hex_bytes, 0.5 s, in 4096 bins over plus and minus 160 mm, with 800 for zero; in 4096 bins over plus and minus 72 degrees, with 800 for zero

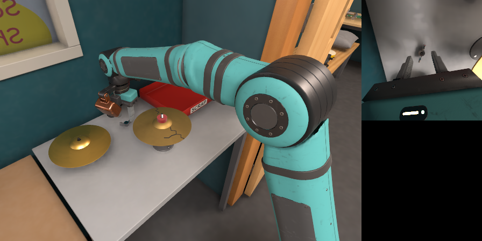R -206 539 671, 0 100 0, 92 0 -40, 48. Camera 587, 1 64 77, 100 -2 0

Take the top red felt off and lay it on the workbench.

78CA923CD8007FC8A78FD
